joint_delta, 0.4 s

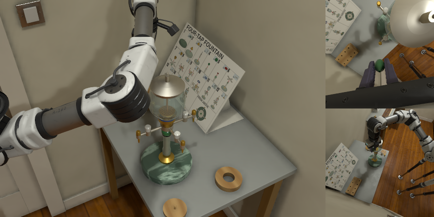R joints 38 112 -80 93 -68 98 96, 739 107 397, 1 0 -100, -61 -79 -1, 22. Torso joints 675. Base. Camera 283 -728 1063, 38 63 -67, 85 -52 0

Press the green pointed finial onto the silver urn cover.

R608528562486537562412479
